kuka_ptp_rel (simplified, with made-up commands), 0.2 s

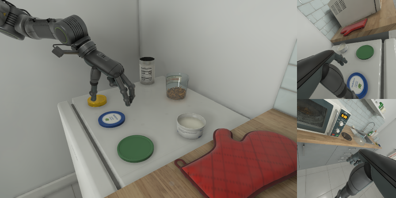R joints 28 47 96 43 -84 12, 687 -495 243, 0 0 -100, 100 0 0, 114, tips 18 -13 147, 25 124 148, 5 125 149, -15 125 145, -33 123 122. L joints -19 55 125 36 -58 27, 412 495 93, 1 -1 -100, -100 0 -1, 111, tips 18 9 148, 28 -120 149, 8 -120 149, -12 -48 79, -26 -46 71. Torso joints 883. Camera 661 -26 391, -19 86 -47, 98 22 -1

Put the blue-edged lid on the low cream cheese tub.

L: PTP_REL {A1 -0.36, A2 -1.77, A3 -1.44, A4 -0.50, A5 0.96, A6 -1.97}
L: GRIP(110.5)
